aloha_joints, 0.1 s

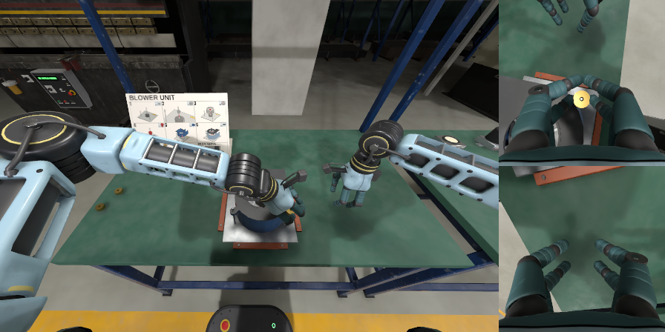R joints 86 69 -86 115 -92 91 -125, 429 -289 109, -1 0 -100, 99 -17 0, 35, tips 19 -25 131, 19 26 131, -19 27 131, -19 -26 131. L joints 101 21 -106 116 -101 37 -67, 376 -129 134, 12 -63 -77, -98 -19 0, 0, tips 18 8 128, 19 -7 127, -19 -18 131, -19 18 131. Torso joints 699. Base. Head 0 46. Camera 134 -2 550, 70 0 -72, 0 -100 0
[1.760, 0.360, -1.842, 2.016, -1.761, 0.643, -1.168, 0.00, 0.018, 0.008, 0.128, 0.019, -0.007, 0.127, -0.019, -0.018, 0.131, -0.019, 0.018, 0.131, 1.494, 1.211, -1.504, 2.001, -1.599, 1.582, -2.185, 0.32, 0.019, -0.025, 0.131, 0.019, 0.026, 0.131, -0.019, 0.027, 0.131, -0.019, -0.026, 0.131, 0.699, 0.000, 0.000, 0.000, 0.001, 0.800]

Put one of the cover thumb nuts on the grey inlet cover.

[1.747, 0.357, -1.852, 2.012, -1.783, 0.635, -1.160, 0.00, 0.018, 0.001, 0.125, 0.019, 0.004, 0.121, -0.019, 0.005, 0.120, -0.019, -0.005, 0.121, 1.494, 1.211, -1.504, 2.001, -1.599, 1.582, -2.185, 0.32, 0.019, -0.026, 0.131, 0.019, 0.026, 0.131, -0.019, 0.027, 0.131, -0.019, -0.026, 0.131, 0.699, 0.000, 0.000, 0.000, 0.003, 0.800]
